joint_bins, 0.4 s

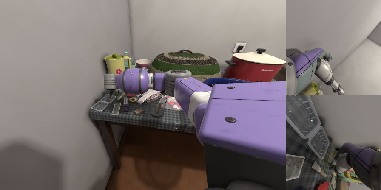R joints 103 58 -77 87 24 -70 24, 636 -462 35, 2 -71 -71, 100 2 0, 0, tips 15 38 124, 16 56 125, 7 44 68, -10 41 59. L joints 105 16 -29 120 46 -50 110, 455 -82 526, -9 -98 16, -95 4 -31, 96, tips 15 12 123, 21 -106 124, 4 -106 125, -13 -107 122. Torso joints 323. Camera 165 -72 407, 47 -67 -57, -82 -58 0

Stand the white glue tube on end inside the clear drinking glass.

131 133 135 134 139 124 126 0 128 128 128 128 128 128 128 128 128 128 128 128 128 128 128 128 128 128 128 255 128 128 128 128 128 128 128 128 128 128 128 128 128
